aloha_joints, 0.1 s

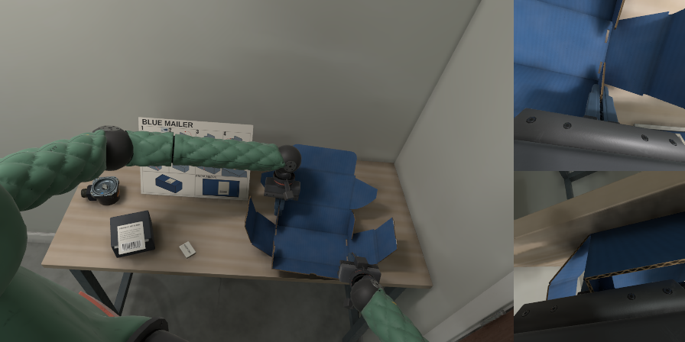R joints 9 63 -46 107 -5 -25 68, 687 -422 897, 81 19 -56, -23 97 0, 2. L joints 60 9 -85 71 77 -84 75, 746 -151 919, -26 -6 -96, -23 97 0, 2. Torso joints 935. Base. Camera 65 -262 1882, 64 19 -75, 35 -93 7
[1.056, 0.156, -1.483, 1.244, 1.341, -1.472, 1.301, 0.02, 0.151, 1.107, -0.797, 1.873, -0.096, -0.434, 1.192, 0.02, 0.935, 0.000, 0.000, 0.000]

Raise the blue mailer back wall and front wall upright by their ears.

[1.062, 0.163, -1.501, 1.282, 1.299, -1.457, 1.333, 0.00, 0.324, 1.131, -0.948, 1.870, 0.260, -0.553, 0.951, 0.00, 0.934, 0.000, 0.000, 0.000]
